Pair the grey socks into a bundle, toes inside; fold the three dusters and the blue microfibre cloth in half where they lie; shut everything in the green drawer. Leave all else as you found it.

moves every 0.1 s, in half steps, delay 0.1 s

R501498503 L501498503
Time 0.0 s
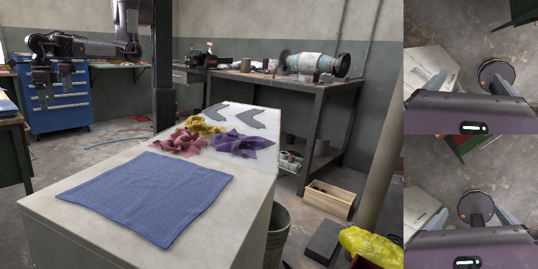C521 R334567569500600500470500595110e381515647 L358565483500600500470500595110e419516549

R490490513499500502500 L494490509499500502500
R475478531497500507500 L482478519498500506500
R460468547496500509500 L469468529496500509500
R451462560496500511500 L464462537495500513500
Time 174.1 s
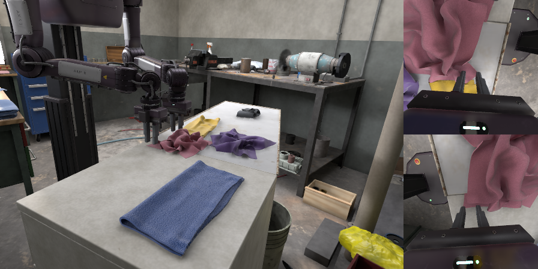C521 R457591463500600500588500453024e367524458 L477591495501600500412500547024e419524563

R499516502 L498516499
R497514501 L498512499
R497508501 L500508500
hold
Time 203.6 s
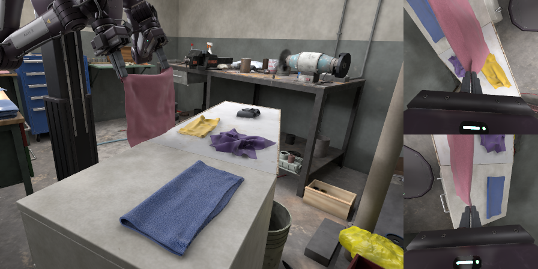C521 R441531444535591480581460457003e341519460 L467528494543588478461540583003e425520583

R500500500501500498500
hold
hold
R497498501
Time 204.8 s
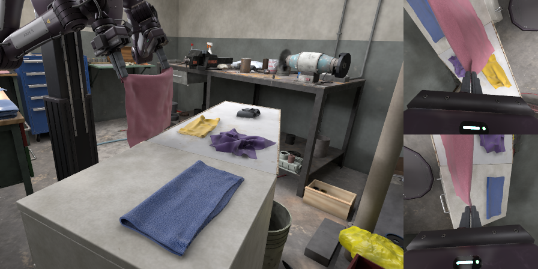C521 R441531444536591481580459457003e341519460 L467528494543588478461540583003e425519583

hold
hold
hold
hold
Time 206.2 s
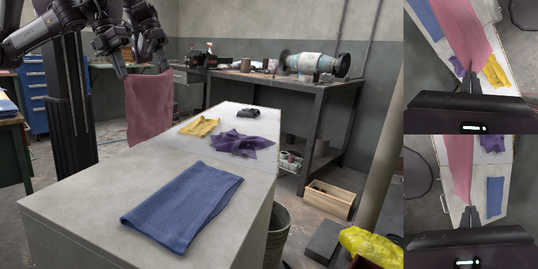C521 R441531444536591481580459457003e341519460 L467528494543588478461540583003e425519583

hold
hold
hold
R497510501 L499510502
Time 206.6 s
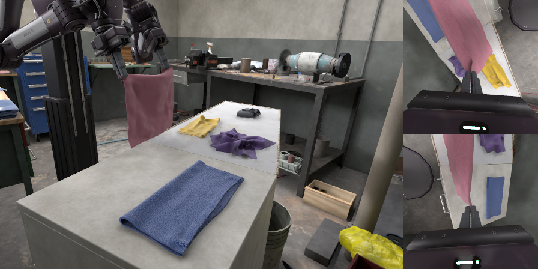C521 R441531444536591481580459457003e341519460 L467528494543588478461540583003e425519583

R497520501 L500522500501500503500
R499522502 L501526498
R500520500 L501522498500500504500
R503516497 L505520498502500505500
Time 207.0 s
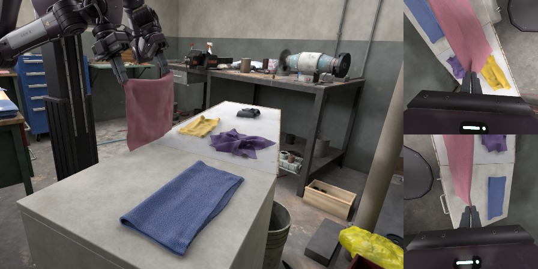C521 R441535444536591481580459457003e339518457 L468533494541588478460539583003e426519585

R508512497 L509516495
R514510492499500502500 L516512493501500503500
R521510491 L521510491502500505500
R523508490502500501500 L524510488
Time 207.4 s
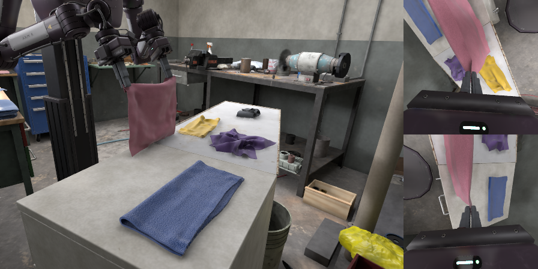C521 R444538443535592481581460457003e340519456 L471537492538590480459536584003e424520582

R524508488 L525510486501500503500
R525512486500500500500 L526512489503500503500
R527514487 L526514489503500503500
R527520487501500503500 L527518487501500503500
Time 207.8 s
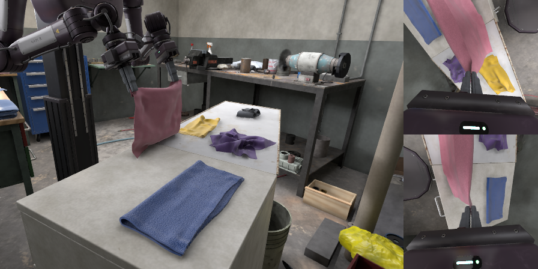C521 R450541440535592481581461457003e346521457 L477539489535592482458533584003e422522575

R527524487502500505500 L527524485501500503500
R527528487 L527530487502500505500
R527530487501500503500 L527532487502500505500
R525530486503500503500 L525530486501500503500
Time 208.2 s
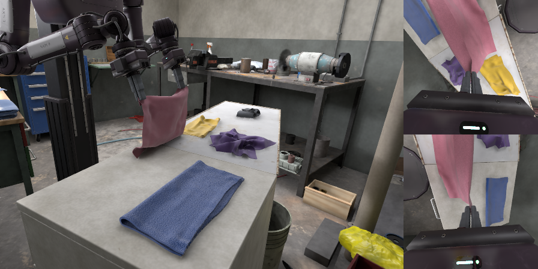C521 R456547436532593483582464456003e353522456 L483546486532593483457530585003e424523569

R524528488503500503500 L524528488501500503500
R521528489502500505500 L523526490502500505500
R521528489502500505500 L521526491502500505500
R521526489503500503500 L521526489501500503500
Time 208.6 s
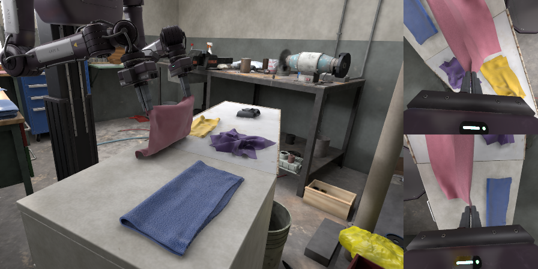C521 R462554433528595485584468455003e360523456 L489552483528595485456527586003e426523564

R521526489501500503500 L521528489503500503500
R521528489500500504500 L521528489502500505500
R521528489502500505500 L521528489500500504500
R521528489503500503500 L522528487501500503500
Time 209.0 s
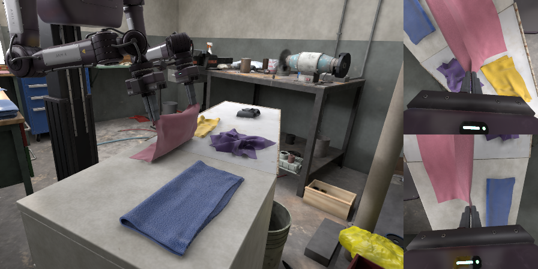C521 R467561430525596486585472455003e366523454 L494559480525596486455524586003e430523560

R521528489503500503500 L523528490503500503500
R523528490502500505500 L523528490502500505500
R521528489 L521526489502500505500
R511516494 L513516494
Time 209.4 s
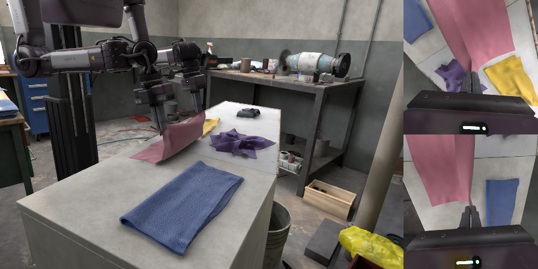C521 R472567428521597489586476454003e372523452 L499566477522597489454520586003e434522555

R501504498500500500500
hold
hold
R499498502
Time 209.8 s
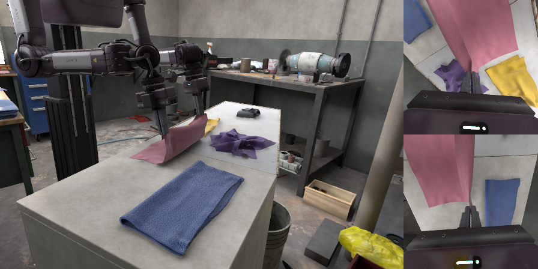C521 R473569427521597489586476454003e374523451 L500567476521597489454520587003e436521554

hold
hold
R500498500
hold
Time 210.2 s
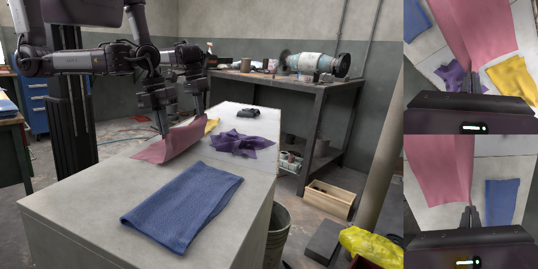C521 R474569427521597489586476454003e374523450 L501567476521597489454520587003e436521554

hold
hold
R486504508501500503500 L486504509501500503500
R476508512502500505500 L473508515502500505500
R473510515502500505500 L467510517502500505500
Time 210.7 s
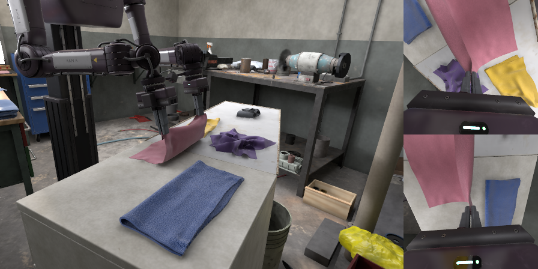C521 R473569427520597489586477454003e374523451 L500567477520597489454519587003e435522554

R473512515502500505500 L469510518502500505500
R473514515504500506500 L469514520504500506500
R471516514504500506500 L471516519504500506500
R473516515504500506500 L471518519504502506500
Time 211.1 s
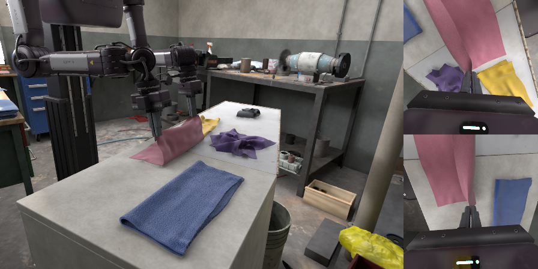C521 R467572430516598491587481454003e371523454 L493570481516598491453516587003e430523556

R471520514503500508500 L469522520504502506500
R470522516503500508500 L469524518504502506500
R470524516502500507500 L471526519504502506500
R473524515503500508500 L472526517503502508500
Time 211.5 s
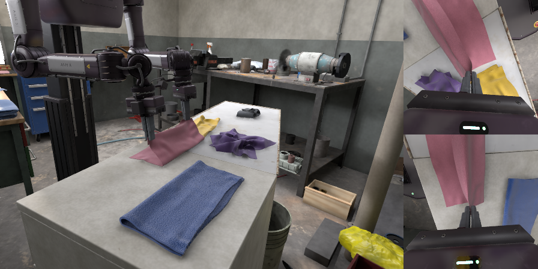C521 R461577434511599494588487453003e367523456 L486575485512599494454511588003e426523559

R474526511504500506500 L473528515503502508500
R476526512504500506500 L475528514504502506500
R479524511502500507500 L480526514502502505500
R481522510502500505500 L482526514502502505500
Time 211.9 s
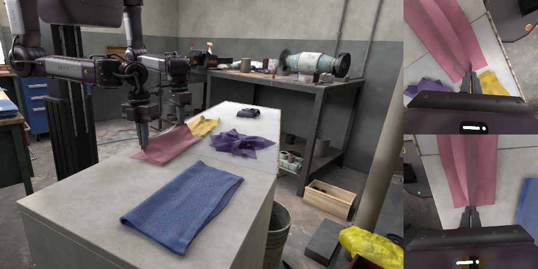C521 R455583436506600497588493453003e365524457 L481581488507600497455506589003e423523560

R482524508504500506500 L482528512504502506500
R484526509504500506500 L483528511504502506500
R486522508502500505500 L486524508502502505500
R490512505500500504500 L491516505
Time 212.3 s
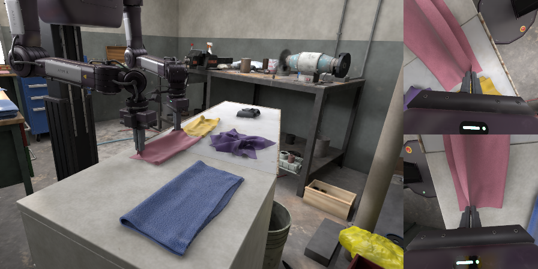C521 R452588438502600499588498453003e364524458 L477588491502600499456502590003e422523561

L497504503501500503500
R498500499
L500498500500500500500
hold
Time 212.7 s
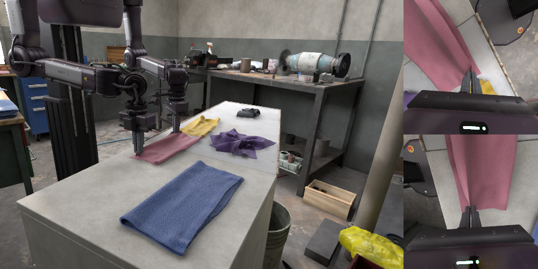C521 R451590439500600500588500453003e364524458 L476590491500600500456500590003e422524560

hold
hold
R500504500 L499504502
R501508498 L500510500
R503510499 L501510498
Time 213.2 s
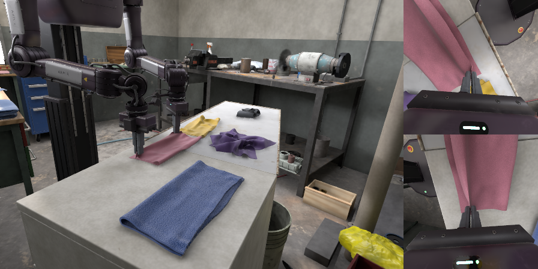C521 R451591439500600500588500453003e365524457 L477591491500600500456500590003e423523561

R503510499 L501510498
R503512499 L499512497
R501510498 L499510497
R501504498
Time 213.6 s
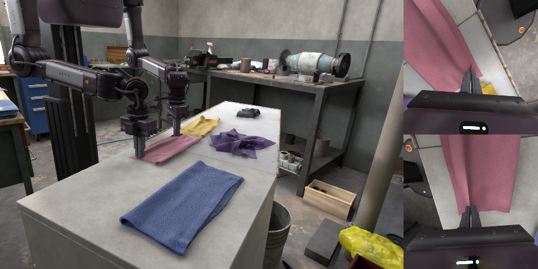C521 R452594438500600500588500453003e366523456 L477593491500600500456500590003e424523561

L500500500
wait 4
R497500501
hold
hold
R497498501500500500528 L497500501500500500528
hold
hold
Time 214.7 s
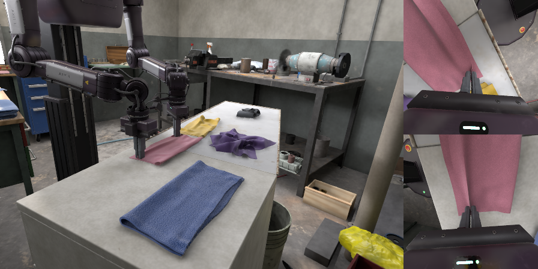C521 R452594438500600500588500453003e366523456 L477594490500600500456500590003e425523560

hold
hold
hold
hold
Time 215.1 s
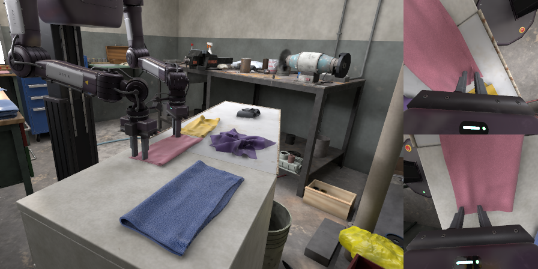C521 R452594438500600500588500453031e366523456 L477594490500600500456500590024e425523561

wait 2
R497498503
R495498502 L497498503
R494500504 L496498505
R492498503 L494498509
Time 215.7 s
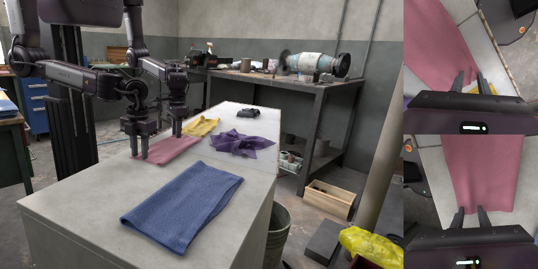C521 R452594438500600500588500453031e365523456 L477594490500600500456500590031e424523561

R490498505 L494498510
R490498505 L493500512
R494498504
hold
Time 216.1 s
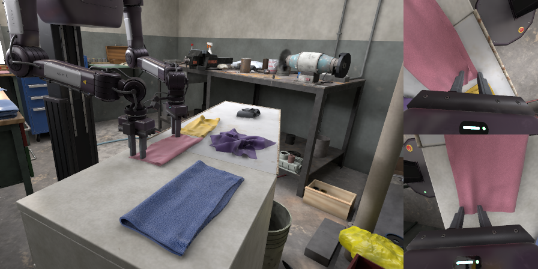C521 R450594439500600500588500453031e364523456 L476594492500600500456500590031e423523562

R497500501
hold
R497496501 L497494501
R497478501 L497476501
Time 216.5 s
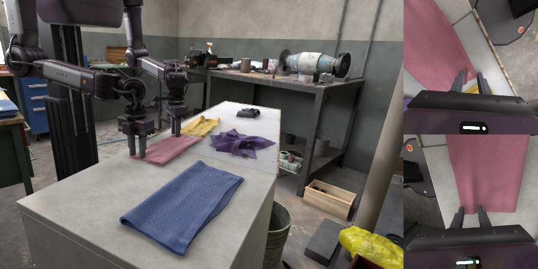C521 R450594439500600500588500453031e363523457 L476594493500600500456500590031e423523562

R499458502 L499458502
R500448500 L499448502
R500446500 L500448500500498500500
R504446500497498497500 L505448498497488497500
